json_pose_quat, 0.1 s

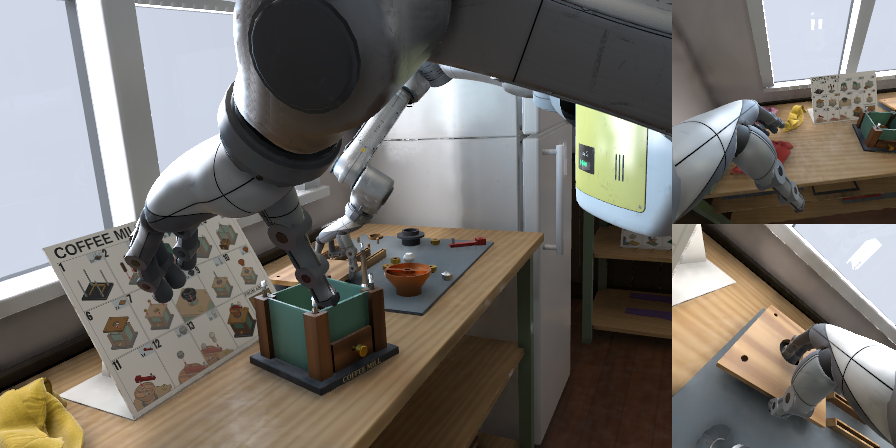R 527 -517 39, 0 0 -100, 86 -50 0, 58, tips 12 12 134, 26 87 135, 7 87 136, -11 44 71. L 582 418 342, -9 -50 -86, -94 33 -10, 104, tips 9 10 133, 25 -112 135, 6 -113 135, -11 -113 131. Base. Camera 514 845 473, 0 -97 -23, -100 2 -8
{"right": {"position": [0.527, -0.517, 0.039], "rotation": [0.000, 0.867, 0.498, -0.003], "gripper": 0.058, "thumb": [0.012, 0.012, 0.134], "index": [0.026, 0.087, 0.135], "middle": [0.007, 0.087, 0.136], "ring": [-0.011, 0.044, 0.071]}, "left": {"position": [0.582, 0.418, 0.342], "rotation": [0.187, 0.545, -0.795, 0.189], "gripper": 0.104, "thumb": [0.009, 0.010, 0.133], "index": [0.025, -0.112, 0.135], "middle": [0.006, -0.113, 0.135], "ring": [-0.011, -0.113, 0.131]}, "base": [0.000, 0.000, 0.000]}

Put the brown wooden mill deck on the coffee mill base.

{"right": {"position": [0.527, -0.517, 0.040], "gripper": 0.041, "thumb": [0.016, 0.055, 0.123], "index": [0.024, 0.068, 0.132], "middle": [0.006, 0.068, 0.130], "ring": [-0.011, 0.044, 0.068]}}
